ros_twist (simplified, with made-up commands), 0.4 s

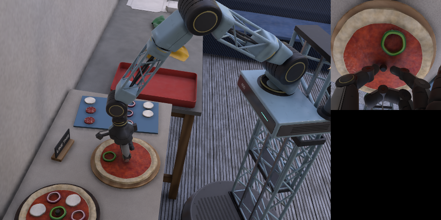R 685 7 48, -15 -1 -99, 7 -100 0, 25, tips 0 -28 176, 30 128 154, 0 20 174, -30 -25 119. Camera 908 1061 1162, -26 -74 -62, -96 24 12

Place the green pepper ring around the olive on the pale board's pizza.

twist: {linear: {x: 0.017, y: -0.003, z: 0.071}, angular: {x: -0.01, y: -0.36, z: -0.10}}
gripper: {position: 0.036}
thumb: {thumb_x: 0.000, thumb_y: -0.002, thumb_z: 0.001}
index: {index_x: 0.000, index_y: 0.000, index_z: 0.000}
middle: {middle_x: 0.000, middle_y: 0.025, middle_z: 0.007}
ring: {ring_x: 0.000, ring_y: 0.000, ring_z: 0.000}
